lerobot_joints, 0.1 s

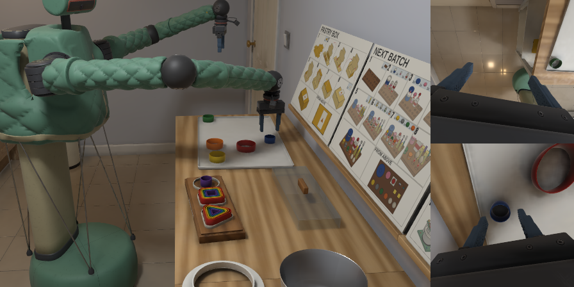R joints 98 14 -109 72 -77 77 -53, 917 45 70, 0 0 -100, -95 -32 1, 60. L joints 99 82 -78 106 -83 109 -154, 630 609 314, 0 0 -100, 0 -100 0, 110. Torso joints 602. Base. Camera 930 -1704 704, -13 92 -38, 99 14 0
{"right_j1.pos": 97.9, "right_j2.pos": 14.0, "right_j3.pos": -108.6, "right_j4.pos": 72.0, "right_j5.pos": -77.5, "right_j6.pos": 76.6, "right_j7.pos": -53.2, "right_grip.pos": 54, "left_j1.pos": 99.3, "left_j2.pos": 81.8, "left_j3.pos": -78.2, "left_j4.pos": 106.1, "left_j5.pos": -83.1, "left_j6.pos": 109.5, "left_j7.pos": -154.4, "left_grip.pos": 100, "t1.pos": 602.5, "forward.pos": 0.0, "left.pos": 0.0, "turn_left.pos": 0.0}

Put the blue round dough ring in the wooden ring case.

{"right_j1.pos": 96.8, "right_j2.pos": 13.2, "right_j3.pos": -108.9, "right_j4.pos": 71.0, "right_j5.pos": -78.3, "right_j6.pos": 75.4, "right_j7.pos": -53.2, "right_grip.pos": 54, "left_j1.pos": 99.4, "left_j2.pos": 81.8, "left_j3.pos": -78.2, "left_j4.pos": 106.2, "left_j5.pos": -83.0, "left_j6.pos": 109.5, "left_j7.pos": -154.3, "left_grip.pos": 100, "t1.pos": 602.6, "forward.pos": 0.0, "left.pos": 0.0, "turn_left.pos": 0.0}
